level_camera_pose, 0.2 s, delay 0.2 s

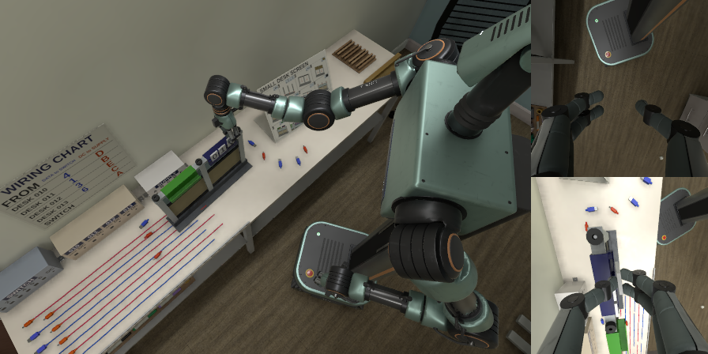R -134 938 623, 6 100 -5, 69 -8 -72, 0, tips 0 -9 145, 12 7 147, -12 9 146. L 229 1136 112, 7 100 2, 79 -4 -61, 44, tips 0 31 145, 12 -30 147, -12 -30 147. Base. Camera 1271, 0 90 44, 100 0 0
R467735406506600495569492428000t500500500i500500500m500500500 L557784278507600502579496439044t500500500i500500500m500500500 B500500500

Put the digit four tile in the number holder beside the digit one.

R467735406506600495567492426000t500519490i500483492m500485492
